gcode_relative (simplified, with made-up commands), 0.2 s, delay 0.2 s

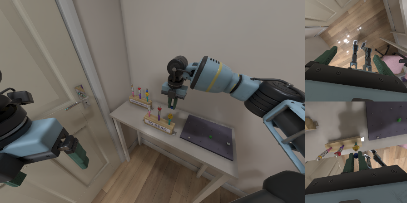R 568 -225 1003, 0 0 -100, -68 -74 0, 14. L 329 160 1097, 0 0 -100, 0 -100 0, 110. Base. Camera 192 -21 1340, 78 -20 -59, -25 -97 0

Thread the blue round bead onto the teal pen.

T1 G91 G1 X0.3 Y0.0 Z-0.4 A0.0 B0.0 C0.0 S9.3
